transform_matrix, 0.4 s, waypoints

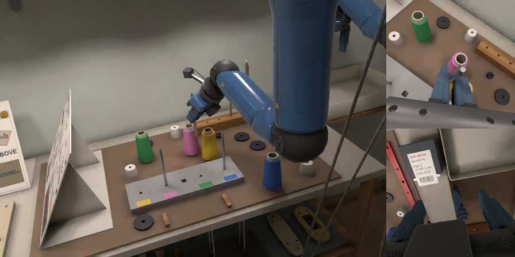R 578 -251 272, 0 0 -100, 0 -100 0, 94. L 495 293 190, 57 29 -77, 45 -89 0, 11. Base. Camera -410 529 694, 84 -21 -51, -30 -95 -10
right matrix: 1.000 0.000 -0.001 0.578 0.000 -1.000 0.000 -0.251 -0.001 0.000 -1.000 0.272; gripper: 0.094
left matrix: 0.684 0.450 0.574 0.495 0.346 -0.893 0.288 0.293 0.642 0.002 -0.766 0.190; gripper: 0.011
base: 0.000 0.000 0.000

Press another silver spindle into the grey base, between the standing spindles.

right matrix: 1.000 0.000 0.000 0.578 0.000 -1.000 0.000 -0.251 0.000 0.000 -1.000 0.271
left matrix: 0.667 0.493 0.560 0.422 0.379 -0.870 0.315 0.313 0.642 0.002 -0.766 0.135; gripper: 0.000
